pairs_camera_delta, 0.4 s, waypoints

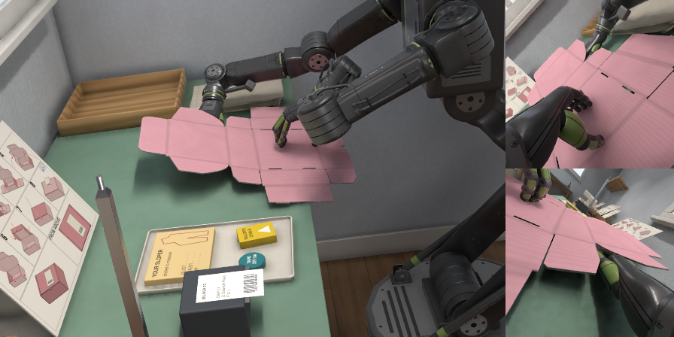R -103 -50 1996, 5 99 11, -25 12 -96, 29, tips 56 104 74, 27 144 97, 5 153 102, -17 145 97, -40 123 85. L 116 -71 1855, 1 87 48, 98 9 -17, 63, tips 16 -7 125, 21 -85 126, 4 -86 125, -12 -86 122, -28 -88 110. Base. Camera 1598, -14 -88 -46

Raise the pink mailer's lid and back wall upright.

R: position x=+6 y=-1 z=-7 rotation rx=+0.0 ry=+0.0 rz=+0.1 grip=-1 thumb thumb_x=-1 thumb_y=+0 thumb_z=+0 index index_x=+0 index_y=-1 index_z=+0 middle middle_x=+0 middle_y=+0 middle_z=+0 ring ring_x=+0 ring_y=-1 ring_z=+0 little little_x=+0 little_y=+1 little_z=+0 | L: position x=+0 y=+7 z=+4 rotation rx=-1.2 ry=+3.1 rz=-5.8 grip=+1 thumb thumb_x=+0 thumb_y=+0 thumb_z=-1 index index_x=+0 index_y=+0 index_z=+0 middle middle_x=+0 middle_y=+0 middle_z=+1 ring ring_x=+0 ring_y=+0 ring_z=+0 little little_x=-1 little_y=-2 little_z=-1 | base forward=+0 left=+0 turn_left=+0.0
